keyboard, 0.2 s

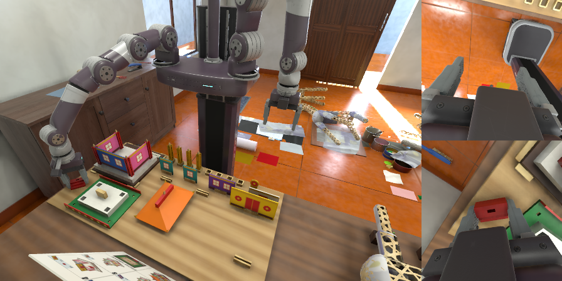R -528 626 592, 0 100 0, 91 0 41, 51. L 262 401 682, 0 100 -1, -91 1 41, 94. Base. Camera 1384, 1 58 82, 100 -1 0

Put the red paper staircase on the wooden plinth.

R> r22 x3
